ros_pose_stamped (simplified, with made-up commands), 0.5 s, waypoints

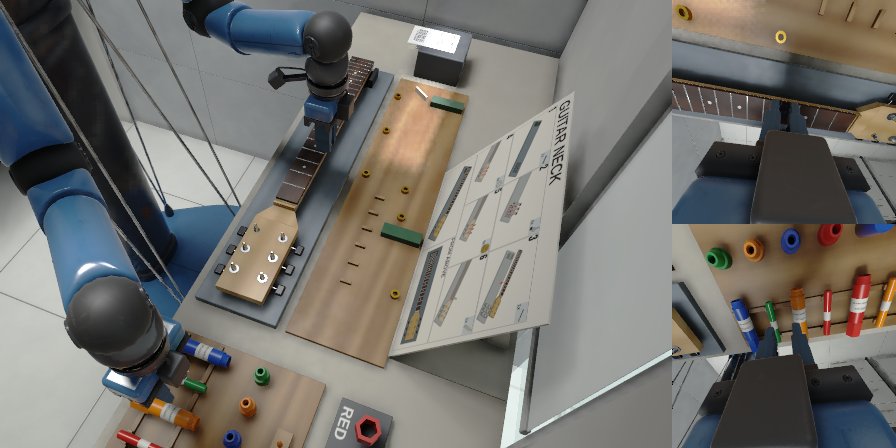R 373 -424 83, 0 0 -100, -1 -100 0, 23. L 418 75 94, 0 1 -100, -1 -100 -1, 14. Base. Camera 631 -537 742, -16 55 -82, 94 33 3
right_pose: {position: {x: 0.3731, y: -0.4245, z: 0.0834}, orientation: {x: 1.000, y: -0.007, z: 0.000, w: 0.000}}
right_gripper: {position: 0.0234}
left_pose: {position: {x: 0.4181, y: 0.0752, z: 0.0937}, orientation: {x: -1.000, y: 0.007, z: -0.001, w: 0.004}}
left_gripper: {position: 0.0145}
base: {forward: 0.0000, left: 0.0000, turn_left: 0.000}

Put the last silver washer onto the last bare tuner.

right_pose: {position: {x: 0.3732, y: -0.4245, z: 0.0832}, orientation: {x: 1.000, y: -0.007, z: -0.001, w: 0.000}}
left_pose: {position: {x: 0.3733, y: -0.0991, z: 0.0934}, orientation: {x: -1.000, y: 0.007, z: 0.001, w: 0.000}}
left_gripper: {position: 0.0121}
